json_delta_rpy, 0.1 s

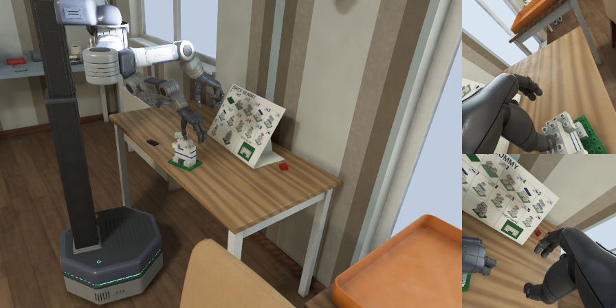R 402 -340 324, 0 0 -100, 99 10 0, 53, tips 15 13 124, 24 81 125, 6 81 125, -10 40 66, -21 39 60. L 374 -246 136, 8 -12 -99, -54 83 -15, 70, tips 14 -4 124, 24 -89 125, 6 -89 125, -10 -40 66, -22 -39 59. Base. Camera -34 -1512 765, 38 80 -46, 92 -40 6

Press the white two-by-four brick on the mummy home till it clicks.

{"left": {"position": {"x": -0.3, "y": 0.1, "z": -3.1}, "grip": 0.73}}
